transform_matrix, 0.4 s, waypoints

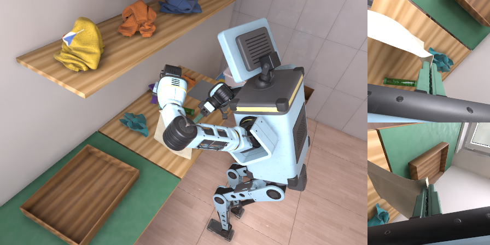R 327 239 313, 31 77 -55, -26 63 73, 2. L 498 257 347, 22 0 -98, 90 37 21, 2. Base. Camera -8 1037 1149, 31 -65 -69, -85 -52 10
right matrix: -0.914 -0.260 0.312 0.327 0.085 0.628 0.773 0.239 -0.397 0.733 -0.552 0.313; gripper: 0.002
left matrix: -0.365 0.904 0.221 0.498 0.928 0.374 0.001 0.257 -0.082 0.206 -0.975 0.347; gripper: 0.002
base: 0.000 0.000 0.000

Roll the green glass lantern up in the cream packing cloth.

right matrix: -0.945 -0.119 0.306 0.318 0.165 0.633 0.756 0.251 -0.284 0.765 -0.579 0.317; gripper: 0.000
left matrix: -0.406 0.883 0.235 0.523 0.909 0.417 0.001 0.270 -0.097 0.214 -0.972 0.332; gripper: 0.000
base: -0.001 0.000 0.000
